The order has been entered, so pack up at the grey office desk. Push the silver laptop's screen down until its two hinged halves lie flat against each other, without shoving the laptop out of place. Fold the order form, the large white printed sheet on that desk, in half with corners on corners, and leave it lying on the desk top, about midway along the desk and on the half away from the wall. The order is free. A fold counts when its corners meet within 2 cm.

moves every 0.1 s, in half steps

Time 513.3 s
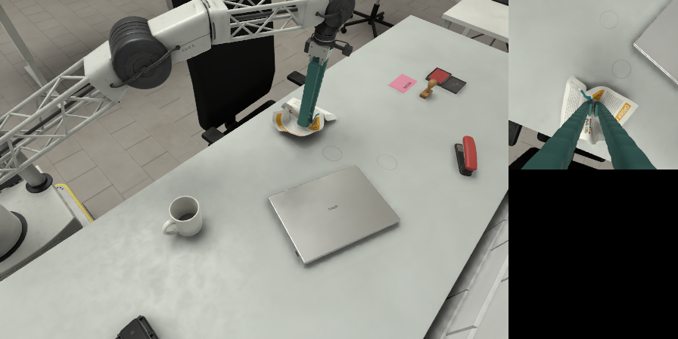C553 R556692457500600500449500414003e436599410

R500506500
hold
hold
hold
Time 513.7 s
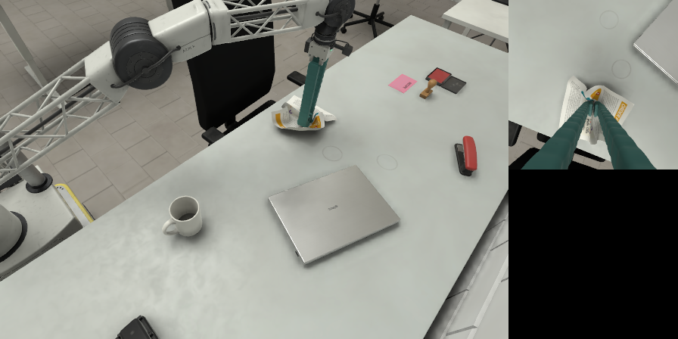C553 R556692457500600500449500414001e437599410

R497482497
R495458493
R490436491
R487430488
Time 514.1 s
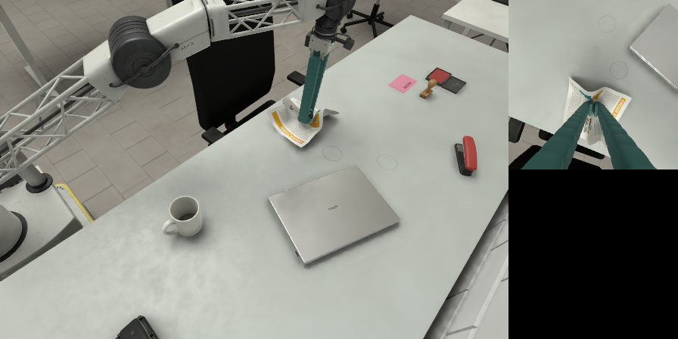C553 R555685456500600500449500414001e436598409

R484428487
R481428483
R473422480
R466416476
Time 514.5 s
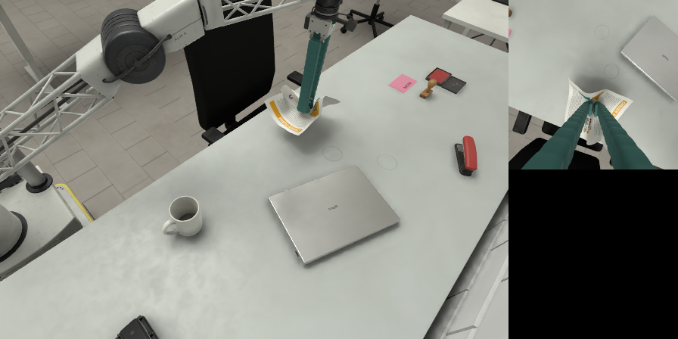C553 R551670452500600500449500414001e434593407

R463416475
R466424476
R473444480
R482462485
